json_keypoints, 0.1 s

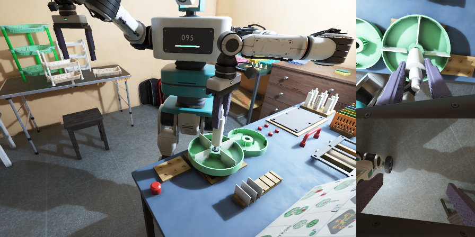R 183 -487 341, 0 0 -100, 0 -100 0, 128. L 361 155 182, 0 0 -100, 85 -53 0, 36. Base. Camera 927 127 517, -85 -18 -50, -21 98 0
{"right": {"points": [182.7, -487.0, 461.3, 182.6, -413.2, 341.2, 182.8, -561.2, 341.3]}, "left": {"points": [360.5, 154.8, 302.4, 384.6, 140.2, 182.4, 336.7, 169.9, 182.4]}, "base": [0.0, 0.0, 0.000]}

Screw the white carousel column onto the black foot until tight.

{"left": {"points": [361.0, 155.0, 296.9, 381.0, 142.9, 176.9, 341.2, 167.6, 176.9]}}
